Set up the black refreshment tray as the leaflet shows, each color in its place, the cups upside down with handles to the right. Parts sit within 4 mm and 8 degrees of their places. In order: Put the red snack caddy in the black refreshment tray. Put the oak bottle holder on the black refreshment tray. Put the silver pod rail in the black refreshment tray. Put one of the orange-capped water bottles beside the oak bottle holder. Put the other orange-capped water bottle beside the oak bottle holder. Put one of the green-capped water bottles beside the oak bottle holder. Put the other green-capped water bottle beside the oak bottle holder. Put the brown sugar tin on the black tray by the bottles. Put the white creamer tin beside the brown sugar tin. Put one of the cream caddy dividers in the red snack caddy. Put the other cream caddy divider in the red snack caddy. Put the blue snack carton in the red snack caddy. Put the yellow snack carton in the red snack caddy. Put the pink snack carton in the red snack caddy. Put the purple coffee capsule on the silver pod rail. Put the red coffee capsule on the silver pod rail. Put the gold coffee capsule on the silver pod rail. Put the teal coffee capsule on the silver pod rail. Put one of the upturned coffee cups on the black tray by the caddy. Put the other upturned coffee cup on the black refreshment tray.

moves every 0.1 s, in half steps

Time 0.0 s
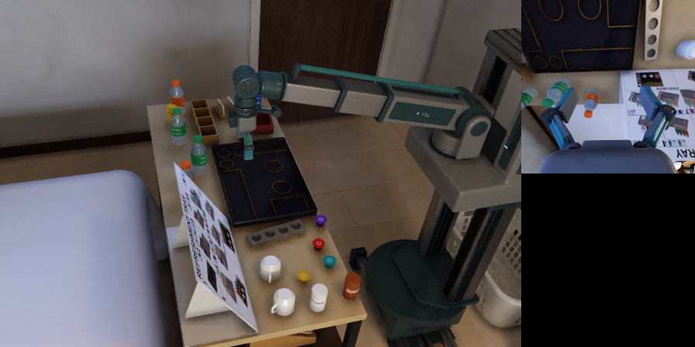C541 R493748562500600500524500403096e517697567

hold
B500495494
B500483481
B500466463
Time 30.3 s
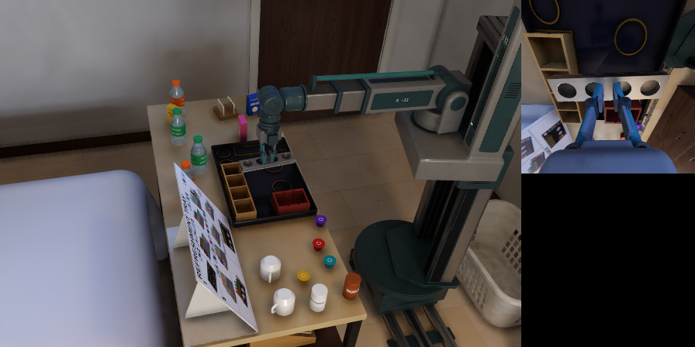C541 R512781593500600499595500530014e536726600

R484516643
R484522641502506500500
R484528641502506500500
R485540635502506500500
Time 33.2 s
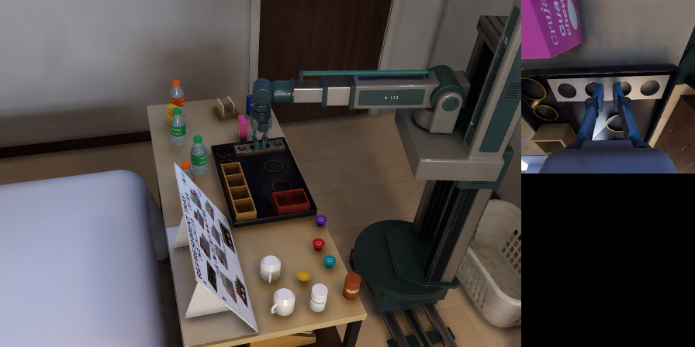C541 R507801634500600500597500524014e532743634

hold
R500502500
hold
hold
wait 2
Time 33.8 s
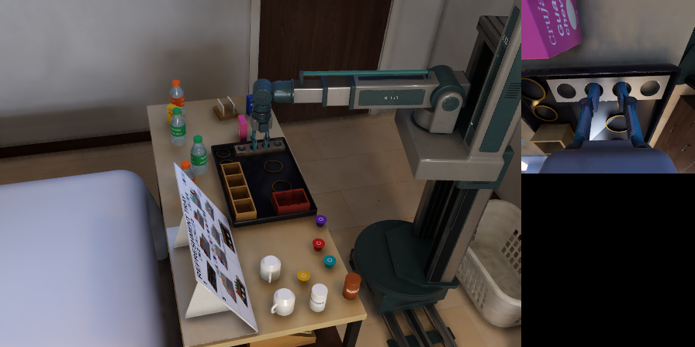C541 R507801634500600500597500524028e532743634

R500480500500500500522
R496456501
R482422512
R466398523
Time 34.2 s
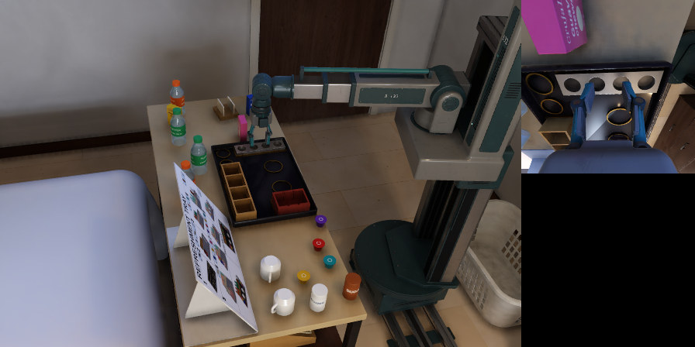C541 R506794635500600500597500524050e532739634

R441392542
R423396556
R405408569
R396420576
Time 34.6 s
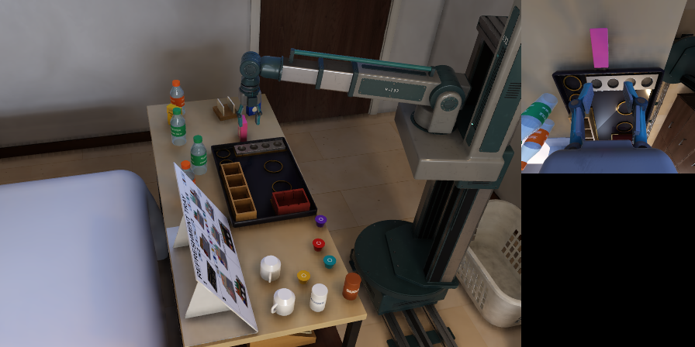C541 R494779643500600500597500524050e521725640

R387432581
R385442583
R383448584
R381452586
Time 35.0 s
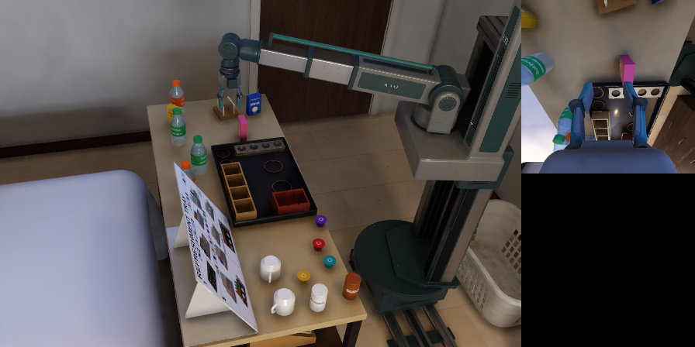C541 R477769655500600499597500524050e503716651

R381458586
R378462588
R378464588
R378466588
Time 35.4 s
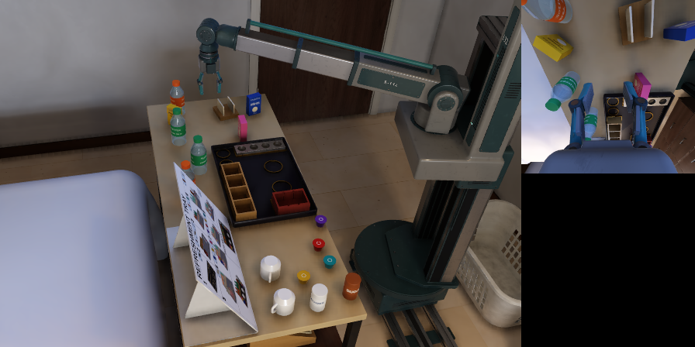C541 R458763669500600499597500524050e484711663

R378470588
R378474588
R378484588
R381494586
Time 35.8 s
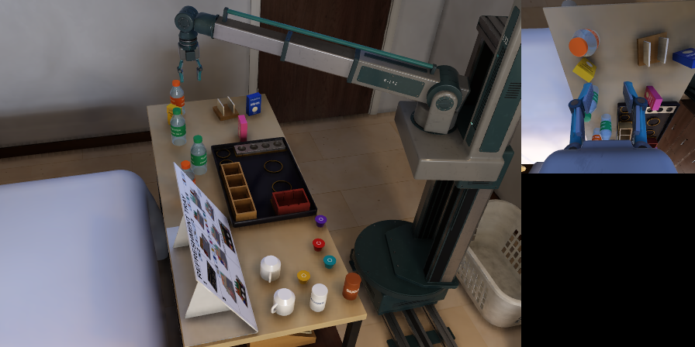C541 R441759680500600499597500524050e465706675

R398514574502498500500
R419530557
R448534537
R473530520
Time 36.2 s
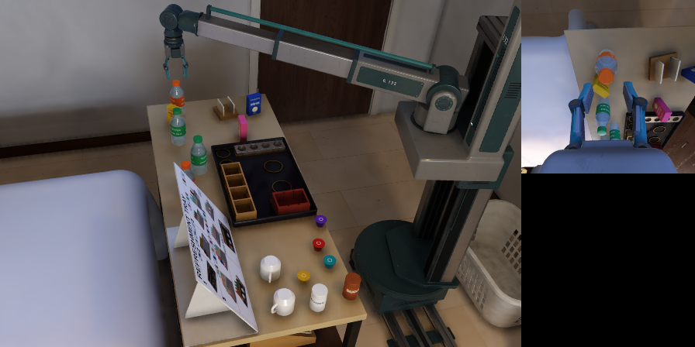C541 R426763691500600500597500525050e451709684

R489520508
hold
hold
hold
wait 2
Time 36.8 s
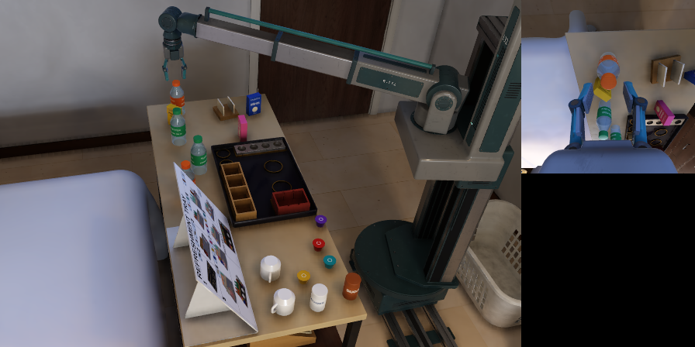C541 R426765691500600500597500525050e450711685

hold
R500508502
R502516502498502500500
R502532502
R500544502
